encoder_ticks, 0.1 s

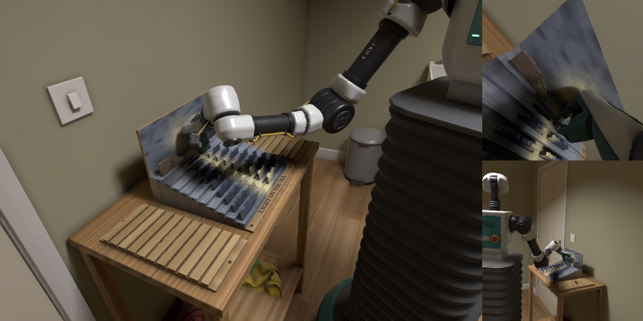R joints 22 17 78 -32 -91 48, 459 -488 947, -26 -27 -93, 46 -88 13, 0, tips 14 39 125, 16 55 125, 7 44 68, -10 42 60, -22 40 55. Torso joints 437. Base. Camera 750 222 1354, -44 -74 -52, -84 54 -6
2299,2243,2940,1687,1017,2595,0,14,39,125,16,55,125,7,44,68,-10,42,60,-22,40,55,437,0,0,2048

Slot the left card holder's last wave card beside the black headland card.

2271,2267,2990,1746,1024,2629,0,14,45,123,17,51,125,7,44,67,-10,42,60,-21,40,55,437,0,0,2048
